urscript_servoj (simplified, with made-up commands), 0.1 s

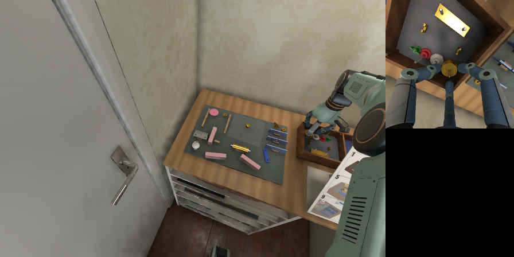R joints 8 55 54 0 65 -101, 635 -96 64, -4 -2 -100, -5 100 -2, 39, tips 0 -28 147, 23 14 147, -24 13 146. Torso joints 279. Base. Camera 39 236 699, 54 20 -82, 36 -93 0
servoj([0.1371, 0.9679, 0.9476, -0.0051, 1.1274, -1.7588])
rq_move(185)
set_thumb([0.000, -0.028, 0.147])
set_index([0.023, 0.014, 0.147])
set_middle([-0.024, 0.013, 0.146])
set_torso([0.279])
set_base([0.000, 0.000, 0.0000])

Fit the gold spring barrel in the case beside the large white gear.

servoj([0.1365, 0.9554, 0.9393, -0.0060, 1.1492, -1.7576])
rq_move(179)
set_middle([-0.029, 0.015, 0.148])
